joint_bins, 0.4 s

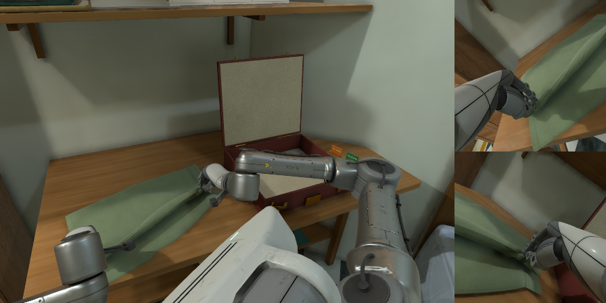R joints 66 68 -59 113 -150 56 -110, 703 -206 44, 48 6 -88, 87 11 48, 0, tips 20 57 129, 26 62 136, 6 59 134, -11 55 132. L joints 59 55 -60 144 31 -106 94, 554 159 47, 20 2 -98, -97 -13 -20, 0, tips 19 -53 131, 28 -61 136, 6 -59 134, -11 -55 131. Torso joints 503. Base. Camera -19 76 659, 76 -38 -52, -44 -90 1

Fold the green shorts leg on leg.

121 131 130 136 119 128 135 0 128 128 128 128 128 128 128 128 128 128 128 128 102 104 157 129 123 103 104 0 128 128 128 128 128 128 128 128 128 128 128 128 130 128 128 128
